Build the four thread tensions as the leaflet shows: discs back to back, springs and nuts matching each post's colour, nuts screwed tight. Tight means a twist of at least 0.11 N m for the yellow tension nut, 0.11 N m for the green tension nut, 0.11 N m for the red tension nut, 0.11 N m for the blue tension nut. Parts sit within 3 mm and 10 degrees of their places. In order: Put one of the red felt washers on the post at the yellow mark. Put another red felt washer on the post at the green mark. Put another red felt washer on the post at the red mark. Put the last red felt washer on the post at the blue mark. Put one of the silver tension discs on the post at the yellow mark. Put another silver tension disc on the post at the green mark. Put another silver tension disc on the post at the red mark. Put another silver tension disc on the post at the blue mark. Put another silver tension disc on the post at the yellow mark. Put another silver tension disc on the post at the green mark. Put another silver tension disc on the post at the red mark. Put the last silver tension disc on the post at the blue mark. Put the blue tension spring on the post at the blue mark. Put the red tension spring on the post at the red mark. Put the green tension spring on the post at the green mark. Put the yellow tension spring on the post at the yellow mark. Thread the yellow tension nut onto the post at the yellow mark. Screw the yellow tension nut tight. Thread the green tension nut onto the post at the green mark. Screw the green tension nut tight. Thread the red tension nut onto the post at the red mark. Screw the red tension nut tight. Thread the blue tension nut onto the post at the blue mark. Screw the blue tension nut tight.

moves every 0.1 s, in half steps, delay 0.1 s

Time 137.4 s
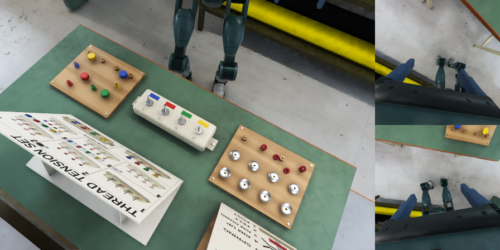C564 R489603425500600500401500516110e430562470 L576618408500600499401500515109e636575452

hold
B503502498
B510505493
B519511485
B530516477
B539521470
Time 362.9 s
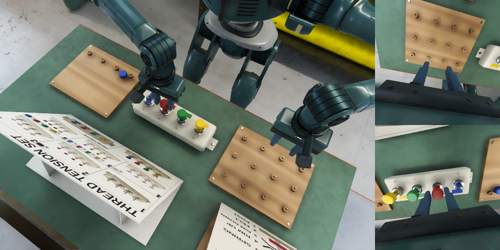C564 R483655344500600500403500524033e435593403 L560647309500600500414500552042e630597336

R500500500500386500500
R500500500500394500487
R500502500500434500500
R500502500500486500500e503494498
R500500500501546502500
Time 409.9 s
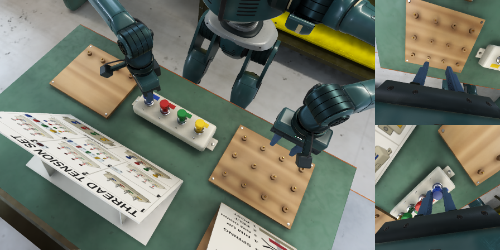C564 R470656352500600500453500588025e427592413 L560647309500600500414500552042e630596336

R501500502500606500500
R501500502500610500500
R500500500500608500500e507482500
R500500500500610500500
R500500500500610500500
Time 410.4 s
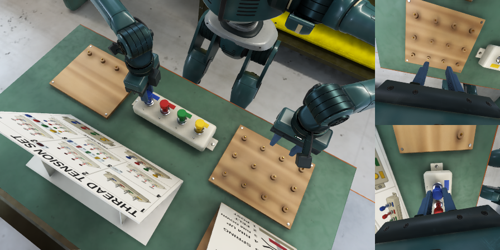C564 R470656352500600500545500590025e428588413 L560647309500600500414500552042e630597336

R500500500500610500500
R500500500500608500500e509480498
R500500500500610500500
R500500500501610502500
R500500500501608502500
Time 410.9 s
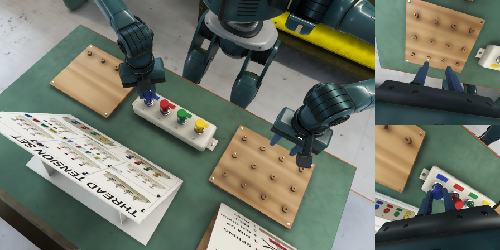C564 R470656352500600500599500511025e429584413 L560647309500600500414500552042e630597336

R500500500500608500500
R499500498500610500500e512476499
R499500498501608502500
R499500498501608502500
R499500498500602500500
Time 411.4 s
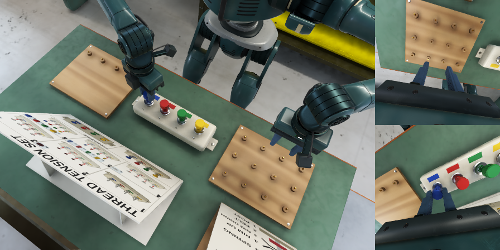C564 R470656352500600500564500424025e432579413 L560647309500600500414500552042e630596336

R499500498501596502500
R498500501501594502500e517476500
R498500501500586500500
R498500501501556502500
hold
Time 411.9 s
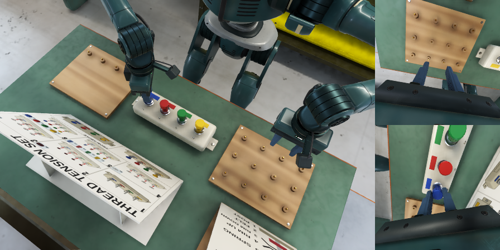C564 R470656352500600500489500401025e435574413 L560647309500600500414500552042e630597336

R498500501500506500500
hold
R498500501500504500512
hold
hold
hold
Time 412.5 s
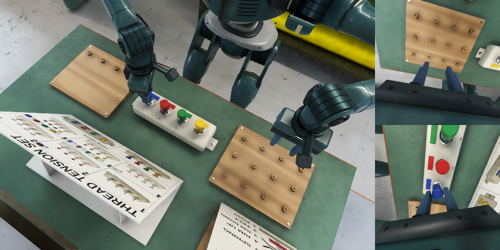C564 R470656352500600500484500401037e436573413 L560647309500600500414500552042e630597336

R502496499
R500476500
R495458504
R472458523
R449470546
